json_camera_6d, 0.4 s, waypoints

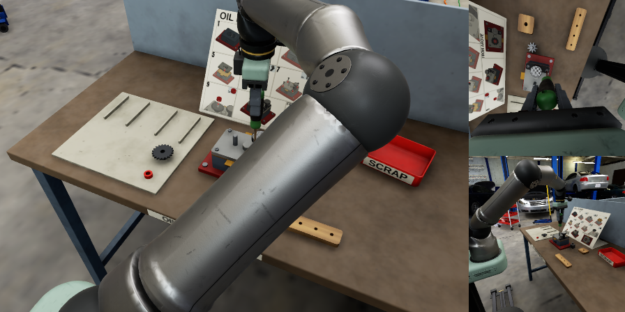R 46 -110 814, 2 71 70, -14 70 -70, 33. Camera 741, -1 -71 -70
{"arm": {"position": [0.046, -0.110, 0.814], "rotation": [0.990, 0.086, -0.110, -0.139, 0.698, -0.703], "gripper": 0.033}}

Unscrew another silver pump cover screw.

{"arm": {"position": [0.046, -0.113, 0.812], "rotation": [0.891, -0.330, 0.312, 0.454, 0.621, -0.639], "gripper": 0.000}}
